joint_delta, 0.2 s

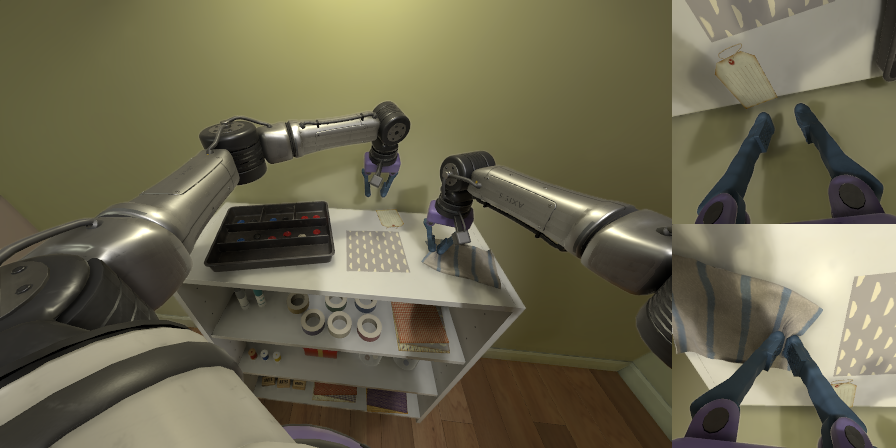R joints 92 -17 -102 36 -81 81 -142, 588 97 26, 7 1 -100, -25 97 0, 2. L joints 92 37 -88 73 75 -89 71, 645 307 87, 23 17 -96, -58 82 0, 28. Torso joints 268. Camera 110 52 420, 63 47 -62, 60 -80 0

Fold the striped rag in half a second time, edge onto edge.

R525529512530509518500499 L500499500499500500500500
